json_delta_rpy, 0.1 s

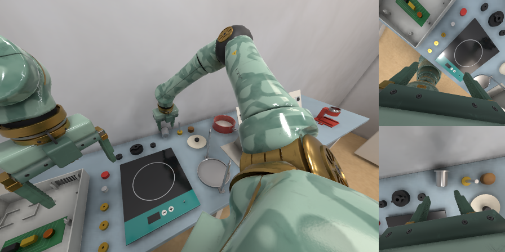R 539 -454 104, 23 -11 -97, -45 -89 0, 58. L 406 -77 268, 0 0 -100, 0 -100 0, 110. Base. Head -56 37. Camera 135 -72 518, 44 -66 -61, -83 -56 0

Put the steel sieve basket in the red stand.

{"right": {"position": {"x": 6.4, "y": -3.1, "z": -5.7}, "rotation": {"roll": 0.0, "pitch": -0.2, "yaw": -3.8}}}
